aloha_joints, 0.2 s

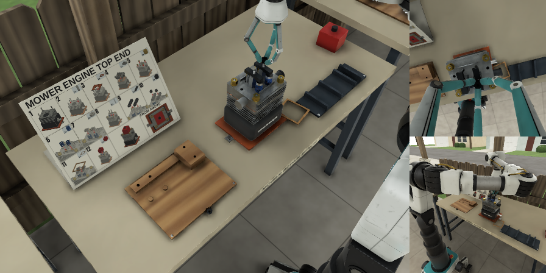R joints 83 64 -73 118 91 -100 -165, 508 -313 266, 0 0 -100, -77 -63 0, 11, tips 0 -12 199, 10 6 199, -10 6 199. Torso joints 406. Base. Camera 66 477 1024, 40 -47 -79, -76 -65 0
[1.441, 1.112, -1.273, 2.067, 1.592, -1.753, -2.880, 0.06, 0.000, -0.012, 0.199, 0.010, 0.006, 0.199, -0.010, 0.006, 0.199, 0.406, 0.000, 0.000, 0.000]

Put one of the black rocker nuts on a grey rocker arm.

[1.433, 1.113, -1.277, 2.070, 1.585, -1.745, -2.879, 0.00, 0.000, -0.003, 0.196, -0.002, -0.001, 0.194, 0.003, 0.000, 0.194, 0.406, 0.000, 0.000, 0.000]
